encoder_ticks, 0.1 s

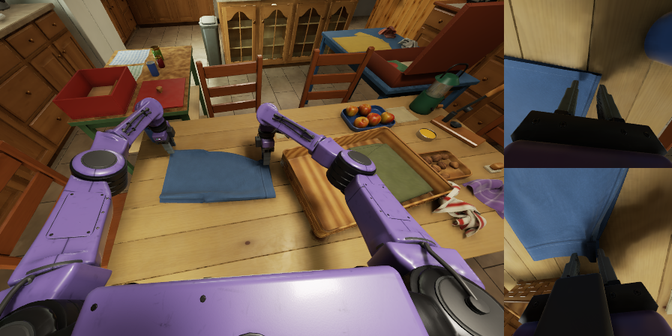R joints 73 11 102 50 -60 -120 -14, 580 -95 50, -24 0 -97, 97 4 -24, 35. L joints 86 21 63 24 -39 -90 -60, 677 344 50, 0 0 -100, 100 4 0, 36. Torso joints 709. Base. Camera 122 -5 653, 57 -4 -82, -6 -100 0
2878,2178,3214,2619,1371,684,1894,35,3027,2281,2764,2319,1609,1028,1360,36,709,0,0,2048

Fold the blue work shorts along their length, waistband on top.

2883,2180,3218,2625,1381,670,1906,35,3037,2287,2763,2330,1611,1020,1367,36,708,0,0,2048
